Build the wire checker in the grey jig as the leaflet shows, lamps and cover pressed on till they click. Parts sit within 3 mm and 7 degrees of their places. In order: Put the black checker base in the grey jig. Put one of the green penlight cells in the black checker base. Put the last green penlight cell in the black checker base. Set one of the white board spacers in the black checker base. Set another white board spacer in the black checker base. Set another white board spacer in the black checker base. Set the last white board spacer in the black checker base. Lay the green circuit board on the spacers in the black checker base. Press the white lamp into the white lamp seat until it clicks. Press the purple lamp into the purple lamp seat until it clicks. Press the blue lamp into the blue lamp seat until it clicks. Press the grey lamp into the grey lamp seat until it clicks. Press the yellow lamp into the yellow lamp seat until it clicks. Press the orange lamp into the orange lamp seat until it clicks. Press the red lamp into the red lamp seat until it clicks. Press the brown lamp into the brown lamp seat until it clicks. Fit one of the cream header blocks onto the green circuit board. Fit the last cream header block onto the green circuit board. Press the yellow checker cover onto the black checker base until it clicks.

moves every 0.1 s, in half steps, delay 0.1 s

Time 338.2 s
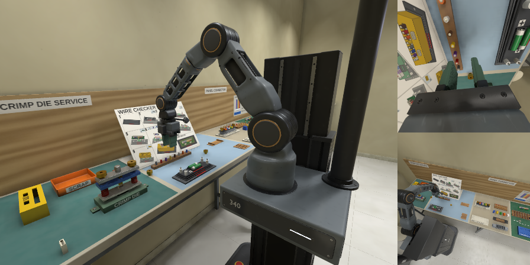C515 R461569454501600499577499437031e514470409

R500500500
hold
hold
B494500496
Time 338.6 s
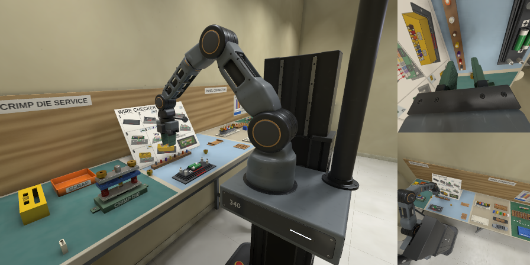C515 R461569454500600499577499437031e514470409

B482500490
B470500483
B460501479
R502500502 B451501473
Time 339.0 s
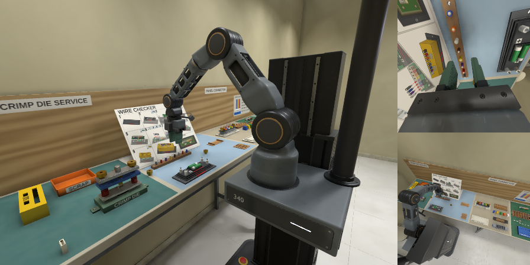C515 R472569468501600500574499432031e523470420

B443501470
B439501467
B437502463
B438502462
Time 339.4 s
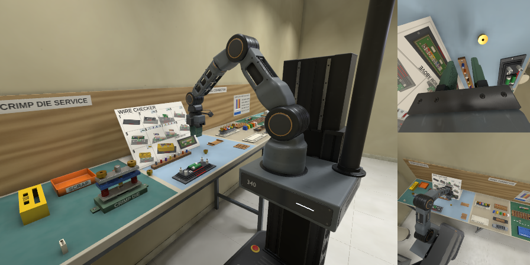C515 R500569495500600500566499425031e546470442

B440502465
B446501470
B454501474
R498500499502502499500 B463501478
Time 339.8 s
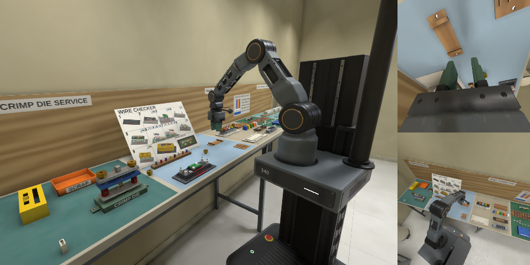C515 R528569517500600499559499419031e568470460

B474500484
R497500497500500500500 B486500493
B495500499
B494500503
